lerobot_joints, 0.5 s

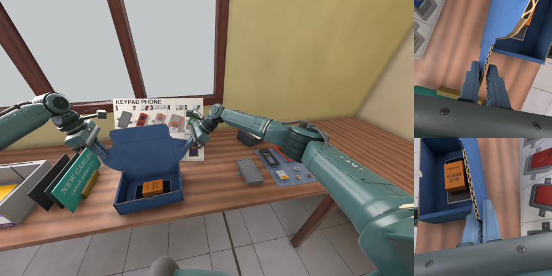R joints 78 23 -83 54 123 -65 -71, 603 -43 145, 0 72 -69, 100 1 1, 2. L joints 84 36 -77 59 96 -89 -66, 599 244 178, 1 -28 -96, -100 -3 -1, 12. Torso joints 416. Base. Head -14 35. Camera 114 -22 540, 79 -20 -58, -25 -97 0
{"right_j1.pos": 78.2, "right_j2.pos": 22.9, "right_j3.pos": -82.6, "right_j4.pos": 54.4, "right_j5.pos": 122.5, "right_j6.pos": -65.2, "right_j7.pos": -71.2, "right_grip.pos": 2, "left_j1.pos": 84.2, "left_j2.pos": 35.9, "left_j3.pos": -76.7, "left_j4.pos": 58.8, "left_j5.pos": 95.5, "left_j6.pos": -89.1, "left_j7.pos": -65.9, "left_grip.pos": 11, "t1.pos": 416.0, "forward.pos": 0.0, "left.pos": 0.0, "turn_left.pos": 0.0, "pan.pos": -14.3, "tilt.pos": 35.5}

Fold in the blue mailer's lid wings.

{"right_j1.pos": 78.8, "right_j2.pos": 30.2, "right_j3.pos": -86.2, "right_j4.pos": 70.6, "right_j5.pos": 115.9, "right_j6.pos": -50.8, "right_j7.pos": -52.1, "right_grip.pos": 3, "left_j1.pos": 84.8, "left_j2.pos": 40.7, "left_j3.pos": -79.1, "left_j4.pos": 68.2, "left_j5.pos": 95.5, "left_j6.pos": -84.5, "left_j7.pos": -48.9, "left_grip.pos": 11, "t1.pos": 414.6, "forward.pos": 0.1, "left.pos": -0.1, "turn_left.pos": 0.0, "pan.pos": -14.3, "tilt.pos": 35.5}
